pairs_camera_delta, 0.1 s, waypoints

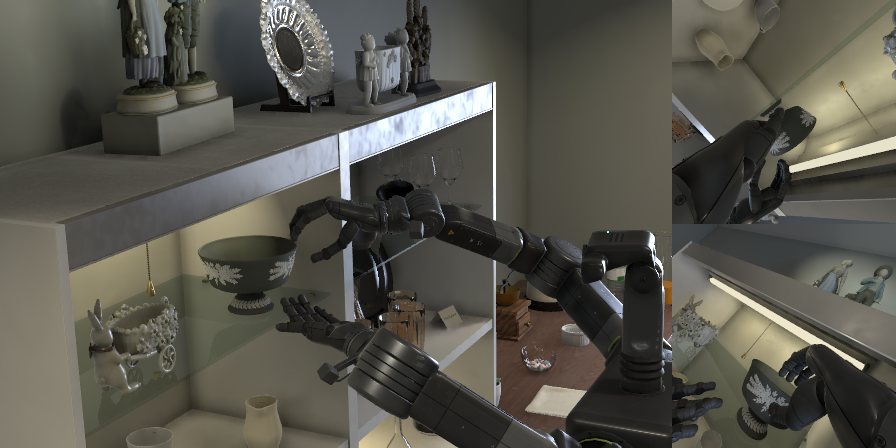R -53 38 2021, -75 65 8, -65 -71 -28, 40, tips 15 19 124, 21 74 125, 4 74 125, -12 74 122, -28 76 109. L -51 106 1902, -39 -89 25, 48 -43 -77, 5, tips 55 -104 74, 23 -115 120, -4 -132 121, -14 -116 119, -37 -118 92. Camera 2008, -4 -97 -24

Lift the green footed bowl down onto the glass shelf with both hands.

R: position x=+63 y=-8 z=+7 rotation rx=-0.6 ry=-1.0 rz=+2.6 grip=+1 thumb thumb_x=+0 thumb_y=-1 thumb_z=+0 index index_x=+0 index_y=+0 index_z=+0 middle middle_x=+1 middle_y=+0 middle_z=+0 ring ring_x=+0 ring_y=-1 ring_z=-1 little little_x=+0 little_y=+0 little_z=+0 | L: position x=+44 y=+12 z=-54 rotation rx=+0.2 ry=+0.4 rz=+0.2 grip=-1 thumb thumb_x=+0 thumb_y=+0 thumb_z=+1 index index_x=+0 index_y=+1 index_z=+1 middle middle_x=-1 middle_y=+1 middle_z=+0 ring ring_x=+1 ring_y=+0 ring_z=+0 little little_x=+0 little_y=+0 little_z=+0
